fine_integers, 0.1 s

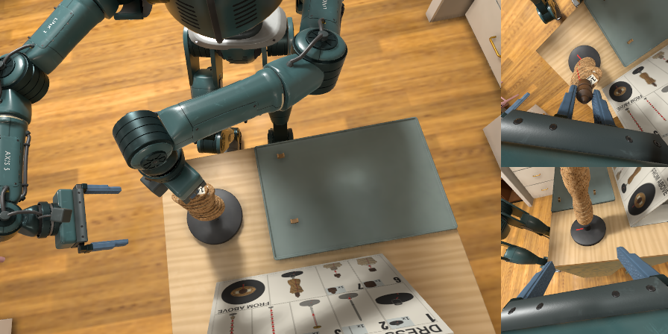R 563 -209 185, -21 67 -71, 96 30 0, 110. L 524 -29 301, 0 0 -100, 64 77 0, 28. Base. Camera 694 152 900, -33 -10 -94, -4 100 -9
56305,-20892,18516,-14528,-19671,-5933,11000,52379,-2920,30127,10748,29490,-29,2789,0,0,0

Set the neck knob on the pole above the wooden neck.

56343,-20893,18486,-14529,-19666,-5927,11000,52392,-2943,29888,10821,29511,-37,3648,-3,10,5
